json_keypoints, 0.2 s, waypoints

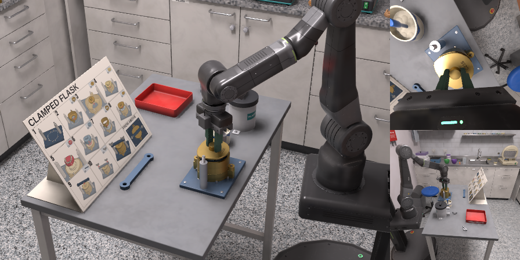R 433 183 111, 0 0 -100, -78 63 0, 27. Camera 141 1516 1063, 21 -81 -55, -97 -25 -1
{"arm": {"points": [432.8, 183.1, 231.3, 451.2, 167.9, 111.3, 414.4, 197.4, 111.2]}}

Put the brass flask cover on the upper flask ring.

{"arm": {"points": [432.6, 183.6, 223.7, 446.7, 171.5, 103.7, 418.2, 194.8, 103.7]}}
